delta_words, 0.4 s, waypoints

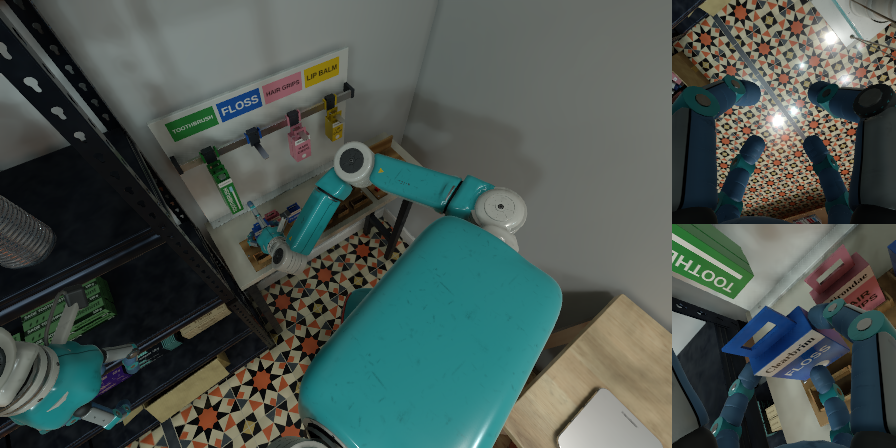R -215 830 480, -50 50 71, 29 87 -40, 124, tips 0 -98 105, 31 0 124, 0 39 123, -31 0 123. L -289 460 26, -1 100 0, 66 0 75, 48, tips 0 31 123, 30 0 124, 0 -30 124, -30 0 124. Base. Camera 976, 1 86 52, 100 -1 0

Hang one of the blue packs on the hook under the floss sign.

R right 22 up 69 away 65 tipaway 0 close 1t500499500i488500496m500501500r513500496 L right 0 open 1t500500500i500500500m500500500r500500500 B500500500
